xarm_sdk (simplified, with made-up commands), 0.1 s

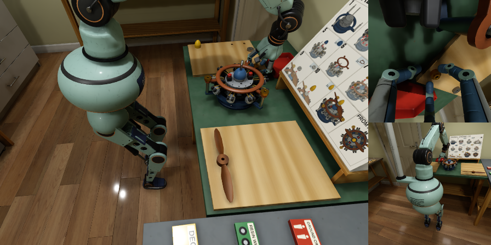R 559 -10 828, -8 34 -94, -19 92 35, 40, tips 0 -28 146, 24 14 147, -24 14 146. Base. Camera 204 -758 1342, 2 67 -74, 100 -8 -4
arm.set_servo_cartesian([559.1, -9.6, 828.2, 159.7, -0.4, -167.9])
arm.set_gripper_position(237)
arm.move_thumb(0.0, -27.7, 146.5)
arm.move_index(24.4, 13.8, 146.7)
arm.move_middle(-24.0, 13.8, 146.2)
base.move(0.0, 0.0, 0.0)

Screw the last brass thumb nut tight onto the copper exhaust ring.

arm.set_servo_cartesian([557.9, -7.2, 826.6, 159.8, -0.4, -167.9])
arm.move_thumb(0.0, -27.2, 146.4)
arm.move_index(23.8, 14.0, 146.6)
arm.move_middle(-24.7, 14.4, 146.1)
base.move(-0.1, 0.0, 0.0)
